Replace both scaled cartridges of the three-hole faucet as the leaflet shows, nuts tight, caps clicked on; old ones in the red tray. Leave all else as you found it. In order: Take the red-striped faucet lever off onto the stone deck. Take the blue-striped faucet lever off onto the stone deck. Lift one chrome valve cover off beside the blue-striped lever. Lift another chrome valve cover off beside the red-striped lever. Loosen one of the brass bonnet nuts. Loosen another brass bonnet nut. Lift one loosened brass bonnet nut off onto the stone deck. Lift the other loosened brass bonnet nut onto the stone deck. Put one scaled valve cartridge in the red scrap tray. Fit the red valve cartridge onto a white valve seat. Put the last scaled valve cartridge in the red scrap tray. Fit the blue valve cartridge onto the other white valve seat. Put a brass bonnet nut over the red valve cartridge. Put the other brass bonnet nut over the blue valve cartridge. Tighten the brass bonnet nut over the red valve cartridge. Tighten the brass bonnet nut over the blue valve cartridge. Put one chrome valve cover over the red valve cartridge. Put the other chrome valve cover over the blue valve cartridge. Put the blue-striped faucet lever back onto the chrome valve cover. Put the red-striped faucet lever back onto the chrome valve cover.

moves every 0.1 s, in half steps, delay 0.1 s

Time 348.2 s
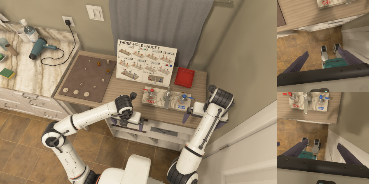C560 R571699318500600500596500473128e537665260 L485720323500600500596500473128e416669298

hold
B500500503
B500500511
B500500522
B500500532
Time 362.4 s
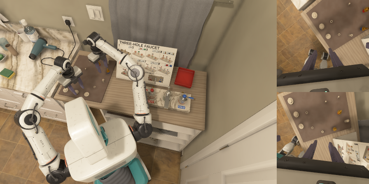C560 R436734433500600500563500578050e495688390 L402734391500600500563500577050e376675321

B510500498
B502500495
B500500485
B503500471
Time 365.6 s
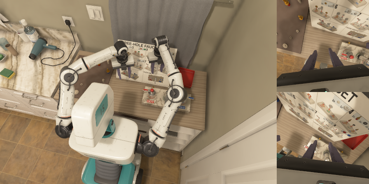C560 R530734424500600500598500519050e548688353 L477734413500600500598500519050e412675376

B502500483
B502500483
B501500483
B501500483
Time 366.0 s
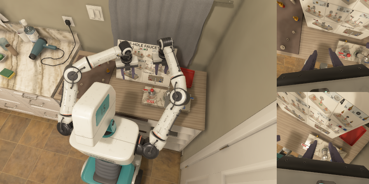C560 R537734420500600500599500514050e551688349 L483734412500600500599500514050e416675379

B502500482
B502500483
B502500483
B502500484
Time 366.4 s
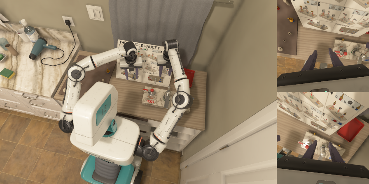C560 R543734416500600500600500509050e554688345 L489734411500600500600500509050e421675381

B501500484
B501500485
B501500486
B502500487
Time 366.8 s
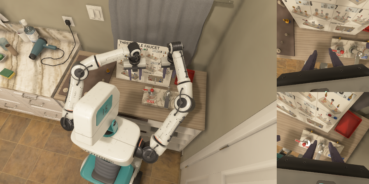C560 R549734412500600500600500504050e556688340 L494734410500600500600500504050e425675383

B501500488
B501500489
B501500490
B501500492
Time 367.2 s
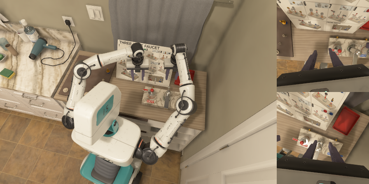C560 R553734410500600500600500501050e557688337 L498734409500600500600500500050e428675385

B501500493
B501500494
B500500496
B500500497
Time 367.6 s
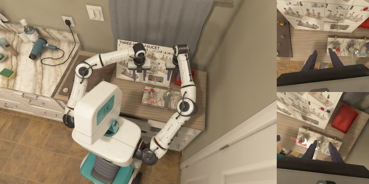C560 R555734408500600500600500499050e558688336 L500734408500600500600500499050e429675385

hold
hold
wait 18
R500502500 L500502500
Re506492497 Le498490503
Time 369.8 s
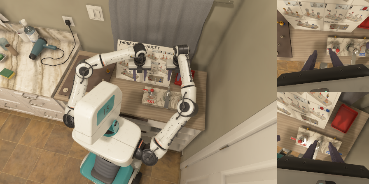C560 R555734408500600500600500499050e558688335 L500734408500600500600500498050e429675386

Re509484496 Le497480505
Re512480495 Le496476507
Re514480496 Le495476509
Re515476494 Le495472509
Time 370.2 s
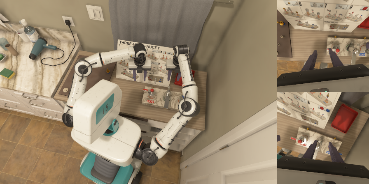C560 R555734408500600500600500499050e560684335 L500734408500600500600500498050e428671387

Re514474496 Le495468509
Re514472496 Le497466510
Re514472496 Le497466510
Re514472496 Le500466509
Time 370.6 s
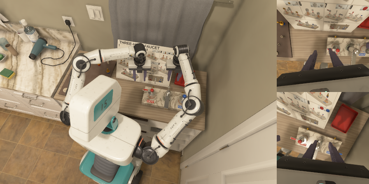C560 R555734408500600500600500499050e563677334 L500734408500600500600500498050e428663389

Re513472498 Le500468509
Re510474499 Le500470509
Re510476499 L500500500e501472507
Re509480500 Le502476505
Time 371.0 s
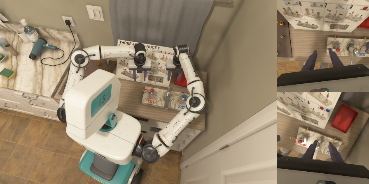C560 R555734408500600500600500499050e566672333 L500734408500600500600500498050e428657391

R500498500e506482501 Le502480505
Re504486500 Le500484504
L500498500
hold
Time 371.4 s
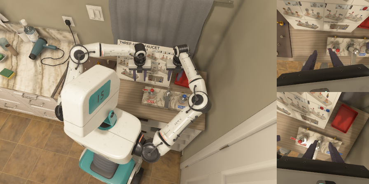C560 R555734408500600500600500499050e567669333 L500734408500600500600500498050e428653392

hold
hold
B500500498
B497500487
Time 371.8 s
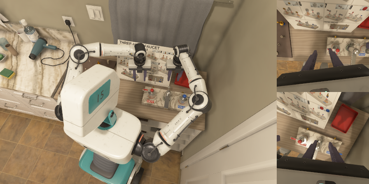C560 R555734408500600500600500499050e567669333 L501734408500600500600500498050e429653392

L500500500 B493500470
R502498497 B489500456
L502498497 B488501451
B490501457
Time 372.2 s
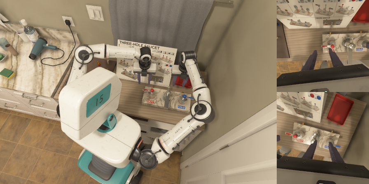C560 R565734391500600500599500487050e568669316 L511734398500600500599500486050e437653390

B494500474
hold
R498500503 L498502503
R498500503
